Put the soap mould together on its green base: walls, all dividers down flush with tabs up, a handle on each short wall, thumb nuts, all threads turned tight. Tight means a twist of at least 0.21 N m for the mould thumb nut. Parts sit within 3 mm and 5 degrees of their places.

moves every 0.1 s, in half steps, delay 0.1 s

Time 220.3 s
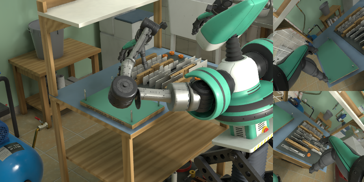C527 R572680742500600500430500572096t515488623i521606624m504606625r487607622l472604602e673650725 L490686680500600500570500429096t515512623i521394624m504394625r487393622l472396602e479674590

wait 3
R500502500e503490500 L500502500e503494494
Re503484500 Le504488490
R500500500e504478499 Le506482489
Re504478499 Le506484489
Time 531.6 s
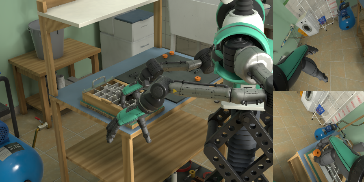C527 R484732657501600502402501520023t514527624i524564625m506565625r490540558l479540553e572698707 L485686535499600500598501478096t515512623i521394624m504394625r487393622l472396602e589633502

R499498501500518500500t504533487i498484494m500486494
R499498501501528501500t504534486i498483494l500501499
R499498499501530501500t504534486m499486494r499501499l500501499
R497498500500530500500
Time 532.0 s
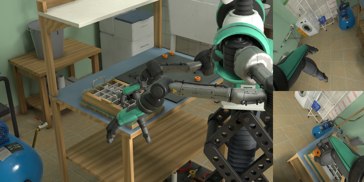C527 R484732657501600502405500532021t513528624i525563625m507565625r490542557l478541551e572699704 L485686535499600500598501478096t515512623i521394624m504394625r487393622l472396602e589633502

R497498500500530500500m499485494
R497498500500530500500t509533487i496485495
R499498501501530501500
R499498501501530501500t512534486m499485493
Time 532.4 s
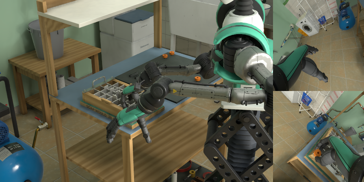C527 R484732657501600501414500551020t509529624i525562625m506565625r490543556l478542551e570700698 L485686535499600500598501478096t515512623i521394624m504394625r487393622l472396602e589633502

R499498501500530500500
R500498503500530500500t515532487i497487495
R500498503500530500500
R500498503500526500500t516531488m500486494
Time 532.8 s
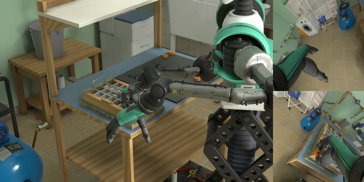C527 R484732657500600501426499567019t507529623i525561625m506565625r490543556l478542551e569701692 L485687535499600500598501478096t515512623i521394624m504394625r487393622l472396602e589633502

R500498503500518500500
R500498503501514499500t518531488i496488495
R501498501501512499500
R501498501500512500500t519530488
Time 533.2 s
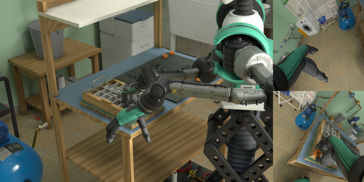C527 R484732657501600502435499576019t507529623i525561625m507565625r490543556l478542551e567701688 L485686535499600500598501478096t515512623i521394624m504394625r487393622l472396602e589633502

R501498501500512500500
R501500501500498500500t519531488i496487495
hold
hold
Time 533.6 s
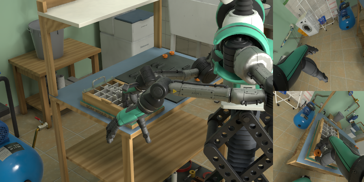C527 R484732657500600502436499576020t510529624i525562625m507565625r490543556l478542551e567701687 L485687535499600500598501478096t515512623i521394624m504394625r487393622l472396602e589633502

hold
Rt517531487
Rt511519494i498491497m499491496
Rt502503500i500499500m500498500
Rt500499500i500501500m500501500
Rt500499500i499502500m500501500
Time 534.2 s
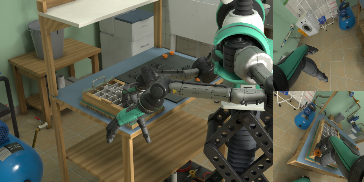C527 R484731657500600502435499576022t510527624i525563625m507566625r490543556l478542551e567701687 L485686535499600500598501478096t515512623i521394624m504394625r487393622l472396602e589633502

R500500500t501499500i499502500m500502500
Rt501498500i500502500m500502500
Rt502493500i500507500m500506500r500499502l500499502
Rt503494500i499507500m500504500r501497504l500499503
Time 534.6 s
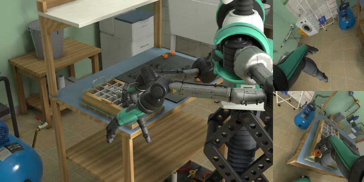C527 R484732657501600502436499577028t511525624i525566625m507569625r490543556l478542551e567701687 L485686535499600500598501478096t515512623i521394624m504394625r487393622l472396602e589633502

Rt503498500i499504500r500498506l501498506
Rr500499504
Rt502501500l500500503
Rt501501500r500500502l500500502
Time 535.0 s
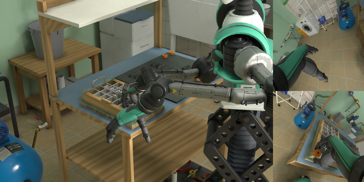C527 R484732657501600502436499577036t515521624i524572625m507572625r490540562l478540557e567701687 L485686535499600500598501478096t515512623i521394624m504394625r487393622l472396602e589633502

Rr500500502
Rr500500502
Rr500500502l501500501
Rr500500502
hold
R501500501
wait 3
R500484500
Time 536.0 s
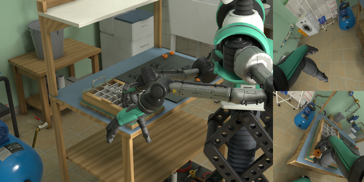C527 R484732657501600502436499577035t515522624i524572625m507572625r490540566l479539559e567701687 L485686535499600500598501478096t515512623i521394624m504394625r487393622l472396602e589633502

R500468500
R500450500
R500442500
R501448499
